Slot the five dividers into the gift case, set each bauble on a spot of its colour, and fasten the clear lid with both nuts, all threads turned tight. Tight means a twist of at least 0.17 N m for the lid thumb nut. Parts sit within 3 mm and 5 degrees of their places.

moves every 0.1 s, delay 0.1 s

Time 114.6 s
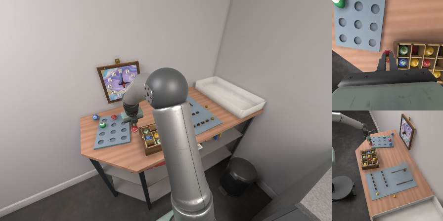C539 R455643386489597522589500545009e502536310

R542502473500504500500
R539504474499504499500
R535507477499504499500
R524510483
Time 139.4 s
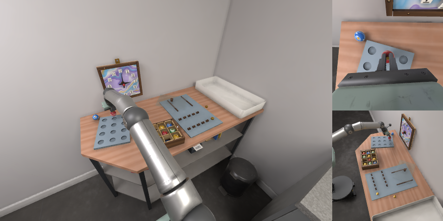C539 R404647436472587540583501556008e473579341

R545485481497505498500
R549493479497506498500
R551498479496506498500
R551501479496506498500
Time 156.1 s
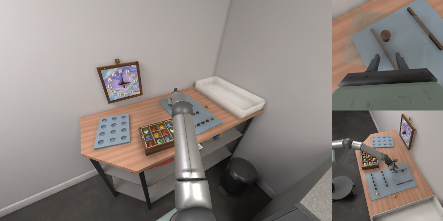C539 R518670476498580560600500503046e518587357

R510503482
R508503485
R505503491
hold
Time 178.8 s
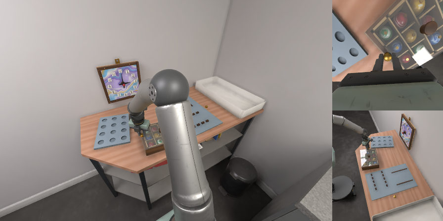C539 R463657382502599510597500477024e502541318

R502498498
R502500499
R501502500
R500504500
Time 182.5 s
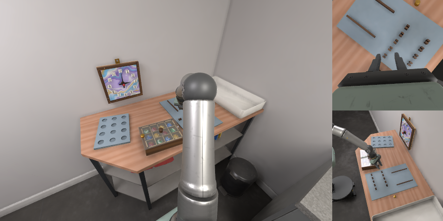C539 R539647440517586548594500466040e527551334

R543499533508502498500
R543498533508501497500
R543499533507502497500
R542499534507502498500
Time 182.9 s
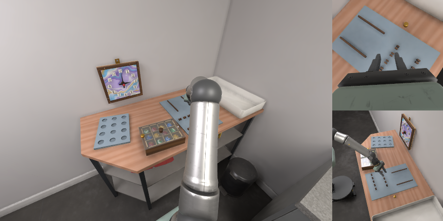C539 R558646455522580556593500464040e535560341

R543499534507502497500
R544499533507502497500
R541504532507501497500
R540511531507501497500
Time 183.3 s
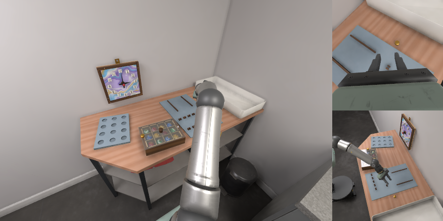C539 R575646468526574562592500461040e544575349

R534521527506502498500
R526531521505501498500
R517536514
R508534507502501499500
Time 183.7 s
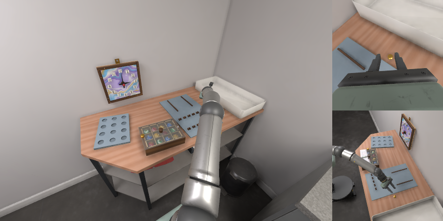C539 R590659479530568567592500460040e549595355

R502526503
R499517501501500500500
R500510500
hold
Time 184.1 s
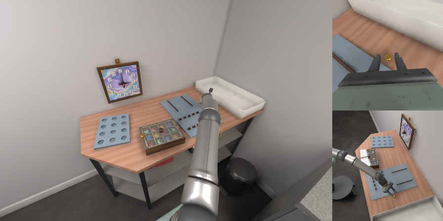C539 R591667479530567568591500459040e549601356

hold
hold
hold
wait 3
R500489499
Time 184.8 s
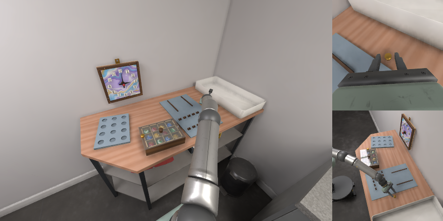C539 R590667479530567568591500459040e549601356

R498477498
R493464495499501501500
R487459490497503501500
R478462482496505502500
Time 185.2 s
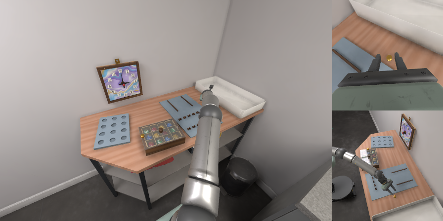C539 R588653477531568566590500457040e546589354

R469472475494506503500e478455487
R463483470493507503500e474458486
R460493467493508504500
R457499466493509505500
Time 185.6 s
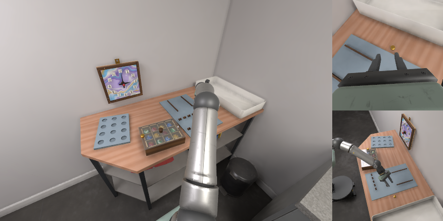C539 R572645464534575556586501448040e535570348

R457502465492509505500
R456502465492509505500
R456502465492509505500
R456502465493509505500
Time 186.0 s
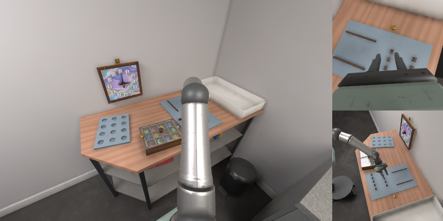C539 R551645447534584542577500436040e522559342

R455503465493509506500
R456502465493509506500
R456502466493508506496
R455502466494508506500
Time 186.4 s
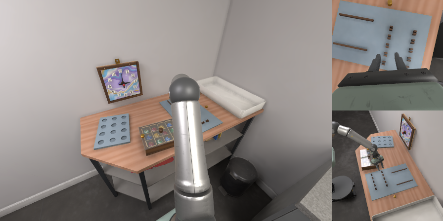C539 R534646434532590531569501427036e512552335

R455502465494509506500e488488486
R455501465494509507500e490489486
R456501466494509507500e489490486
R455501466494508507500
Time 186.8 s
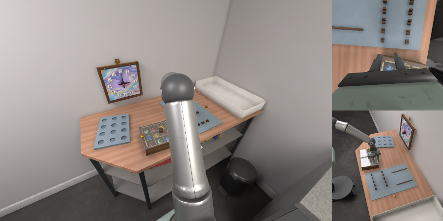C539 R514646418526595519558500419036e506547328

R455501466495508507500
R455501466495509508500
R455501466495509508500
R456501466496508507500
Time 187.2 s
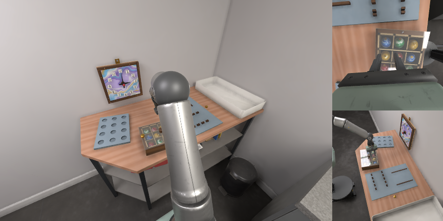C539 R491647401516598508546500411036e502543322

R455501466496508507500
R454500467496509508500
R456502468496509508500
R460506470497507507500
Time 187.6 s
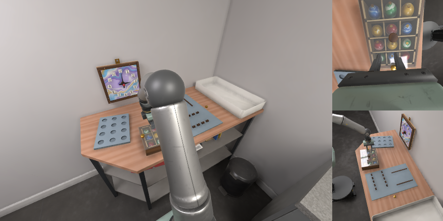C539 R472647387505600502534500406036e498540316

R466511474498506506500
R479516484499504505500
R491519494
R497519498499501501500
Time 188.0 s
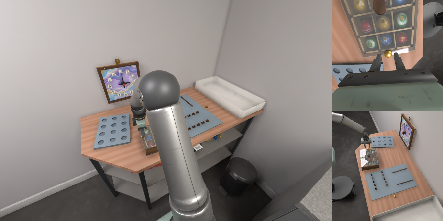C539 R464654381500600500529500404036e495541315

R498515500
R500509500500500500500
hold
hold
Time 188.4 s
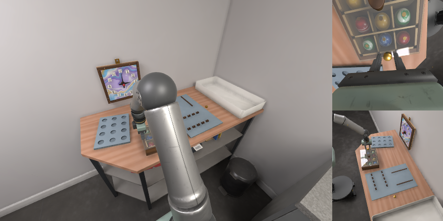C539 R463658381500600500529500404036e494542317

hold
R500500500500500500485
hold
hold
hold
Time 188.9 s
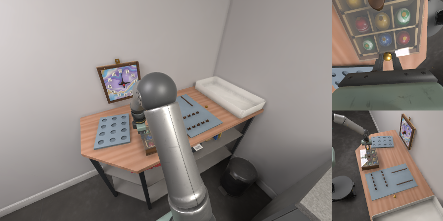C539 R463658381500600500529500404024e494542317

R500500500500494500500e505500502
R500499500500482500496
R500499500500472500500
R500499500500464500500
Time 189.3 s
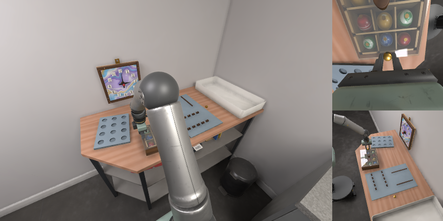C539 R463658381500600500545500411025e496542318

R500499500500460500504
R500499500500459500500
R500499500500461500500
R500499500500466500500
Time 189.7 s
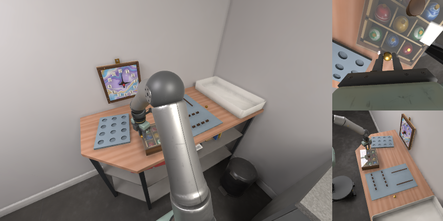C539 R464658381500600500589500455025e500542320

R500498500500475500500
R500497500500487500500
R500496500500495500500
hold
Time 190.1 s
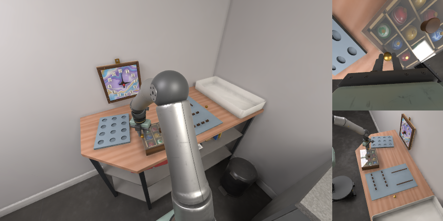C539 R464657381500600500597500476024e502542321

hold
hold
hold
hold
R500494499
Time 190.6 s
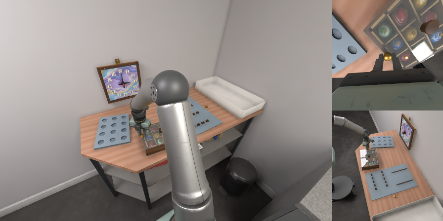C539 R464657381500600500597500477024e502542321

R498489498
R493490493
R486496487
R478499478
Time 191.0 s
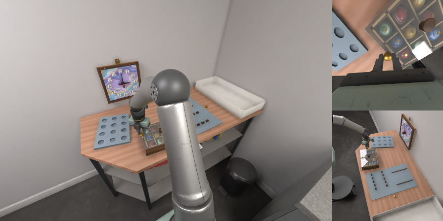C539 R460653378500600500597500477024e501540318

R472501471
R472506473e490499494
R478514478
R486526486
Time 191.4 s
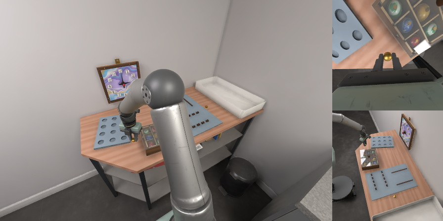C539 R450655368500600500597500477024e497540315

R492535492
R497538497
R499535500
R500526500
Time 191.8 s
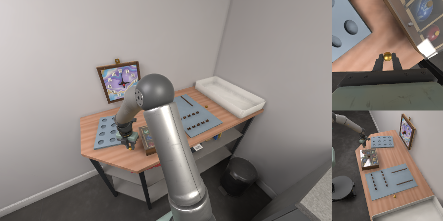C539 R447670365500600500597500477024e491547322

R500515500500500500515
R501506500
hold
R500500500
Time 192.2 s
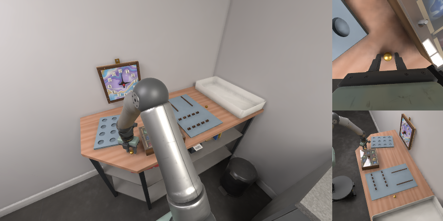C539 R447676365500600500597500477039e489549324

hold
hold
R500490500
R500479500
R500466500
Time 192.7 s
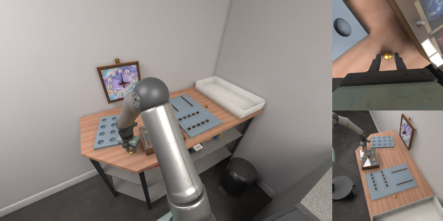C539 R447670365500600500597500477039e491546321

R501458500
R503456501
R506460504500501500500
R514469509500502500500
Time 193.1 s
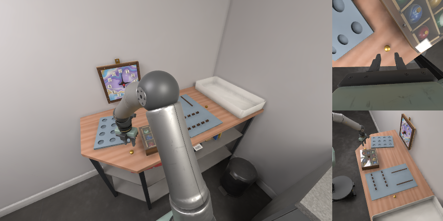C539 R448653366500600500597500476039e497539313

R522479514500503500500
R532489520500505500500
R539496524500506500507e518499506
R542500526500507500500
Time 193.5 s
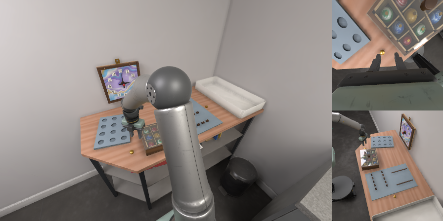C539 R462647374500600500595500470046e504537312

R542501526500507500500
R542500526500506500500
R543500526500506500500
R540501524500506500500
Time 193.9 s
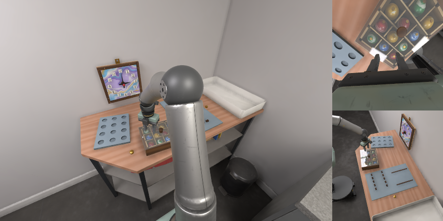C539 R483647386499600500591501459046e510538316

R534502521500505499500
R524505515500504499500
R513507508
R504505503
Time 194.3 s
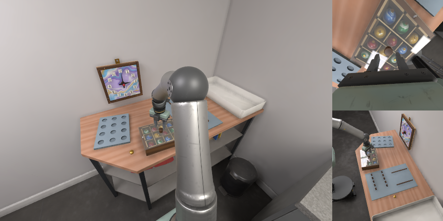C539 R492649392500600500589500455046e513540320

R501502501
hold
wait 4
R500508500
R500515500
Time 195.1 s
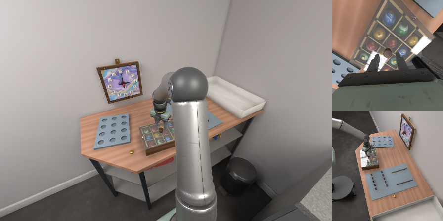C539 R492650392500600500589500455046e513540321

R500517500
R500515499
R500509500
hold
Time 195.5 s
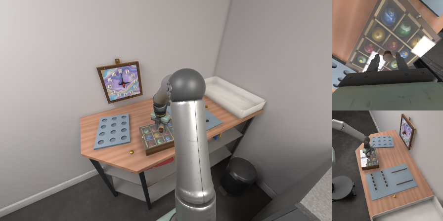C539 R492657392500600500589500455046e512543324

hold
R500500500500501500460
R500500500500501500460
R500500500500500500469
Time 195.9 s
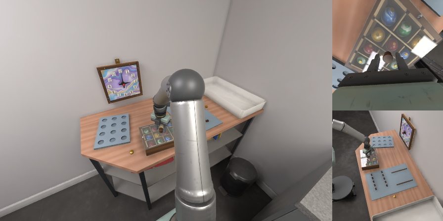C539 R492657392500600500589500454028e512543324

hold
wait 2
R500496500
R500493500
R500490500
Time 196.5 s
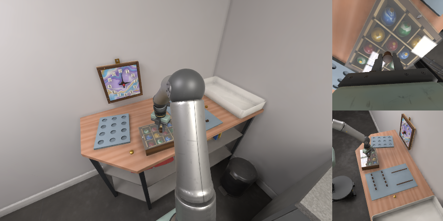C539 R492656392500600500589500455028e512542323

R500490500
R500490500
R500491500
R500494500
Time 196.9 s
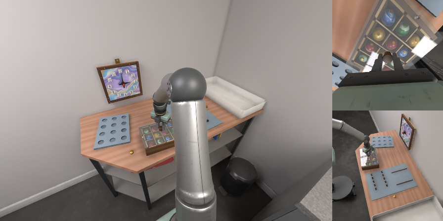C539 R492652392500600500589500455028e513541321

hold
hold
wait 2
R496496508
R491494518
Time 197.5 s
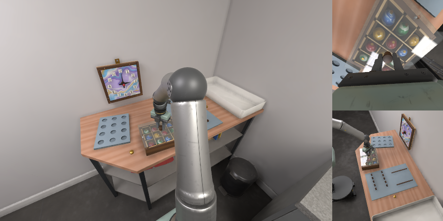C539 R491650395500600500589500455028e512541322

R485496531
R482498540500499500500
R480499545e493529532
R479499547e491533532
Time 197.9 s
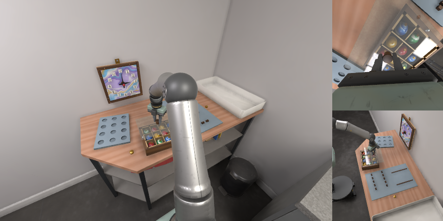C539 R484650410500600499589499455028e509551333

R480499547501499501500
R479499547
R480499546501499500500
R481500543
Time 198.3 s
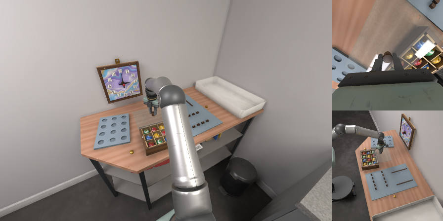C539 R474650432500600499590500457028e503570347

R485503533
R491507522
R496514512
R498522505
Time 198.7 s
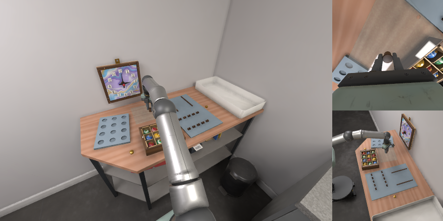C539 R470656441500600500590500457028e498588355

R499527501
R500528500500499500500
R500526500
R500524500
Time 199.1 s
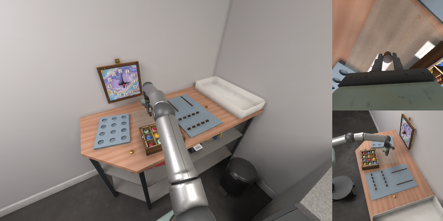C539 R470668441500600500590500457028e497592356

R500518499
R500511499
R500504500
R500502500500500500518
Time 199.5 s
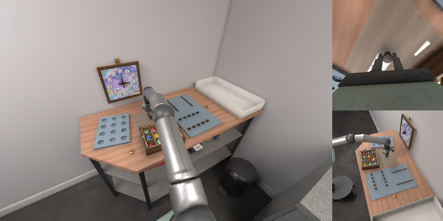C539 R470673441500600500590500457029e497595357

hold
hold
hold
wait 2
R500490500
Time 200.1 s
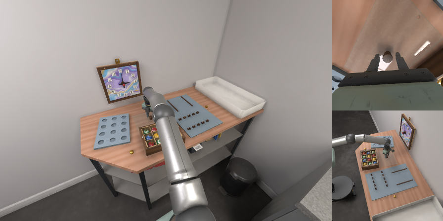C539 R470673441500600500591500457046e497595357

R500478500
R500469500
R500467500
R501473498500501500500
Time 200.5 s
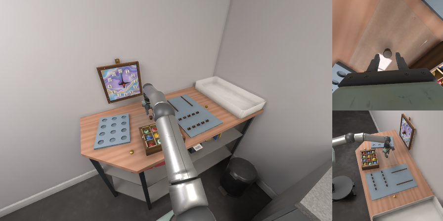C539 R470661441500600500591500457046e497590355

R503481496499503500500
R509488488498509501500
R515492479498514501500
R519494474497516501500
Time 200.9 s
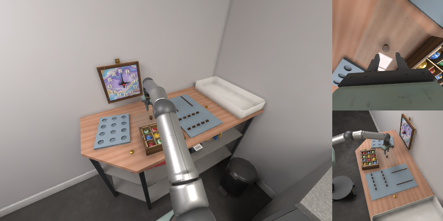C539 R473655437499600499586500449046e500579351

R520497474496517501473
R520499474497518501500
R519499473497518501500e515472485
R519500473497517502500
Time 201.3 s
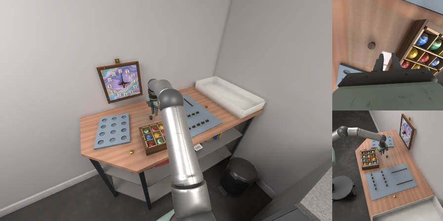C539 R481654425497600495570499428019e506565345

R519501474497517502500
R519500474497518502500
R517501475497517502500
R515503479498514502500
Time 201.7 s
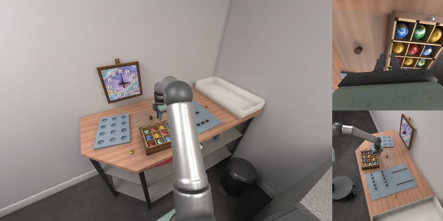C539 R491654412491599492545497411019e511555338

R511505485498510501500
R506507493499505501500
R502509498
R500506500
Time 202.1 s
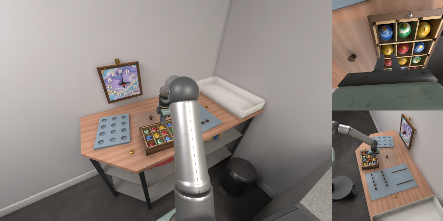C539 R494657408489599492536496407019e513553336

R499502500
hold
hold
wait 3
R500506500499500500500
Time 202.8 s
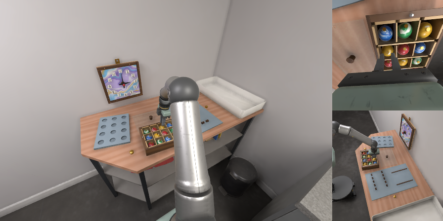C539 R494658408489599492537496407019e513554336

R500512500498500500500
R499513500
R499510499
hold
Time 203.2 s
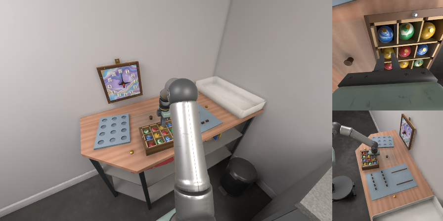C539 R493663408489599490537495407019e513556339

hold
R500500501500500500489
hold
hold
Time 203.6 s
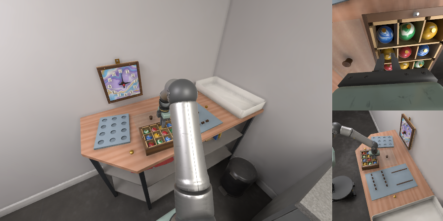C539 R493663408489599490537494407009e513556339

hold
hold
R500500500500500500497
hold
hold
